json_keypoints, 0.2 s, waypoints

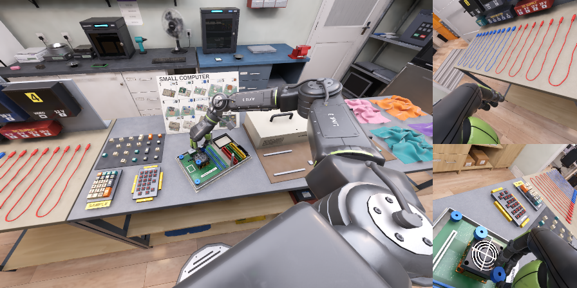R 492 -175 81, 0 0 -100, 3 100 0, 11, tips 10 32 124, 25 59 126, 8 55 124, -10 43 56, -22 42 51. L 350 470 219, -1 0 -100, -82 -57 1, 96, tips 15 12 123, 21 -106 124, 4 -106 125, -13 -107 122, -28 -104 102. Base. Head -28 48. Camera 95 -36 574, 59 -32 -74, -47 -88 0
{"right": {"points": [491.5, -175.3, 200.8, 491.3, -190.1, 80.7, 492.1, -159.5, 80.9], "thumb": [9.5, 31.7, 124.0], "index": [25.0, 59.1, 125.8], "middle": [7.9, 55.4, 124.4], "ring": [-9.9, 42.7, 55.5], "little": [-22.2, 41.7, 50.6]}, "left": {"points": [350.6, 470.3, 339.1, 302.3, 437.0, 219.4, 397.8, 502.8, 218.7], "thumb": [15.1, 12.0, 123.1], "index": [21.1, -105.7, 124.2], "middle": [4.0, -106.2, 125.3], "ring": [-12.5, -106.9, 121.5], "little": [-28.1, -104.4, 102.2]}, "base": [0.0, 0.0, 0.000], "head": [-0.490, 0.837]}

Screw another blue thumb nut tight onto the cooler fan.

{"right": {"points": [487.9, -175.6, 200.8, 487.4, -194.1, 80.8, 488.2, -157.1, 80.8], "thumb": [7.9, 28.2, 123.5], "index": [24.9, 62.7, 125.4], "middle": [8.5, 61.0, 124.9], "ring": [-10.0, 42.5, 55.6], "little": [-21.9, 41.7, 50.5]}, "left": {"points": [349.1, 470.2, 339.5, 300.8, 436.8, 219.8, 396.3, 502.6, 219.2]}, "base": [0.0, 0.1, 0.000]}
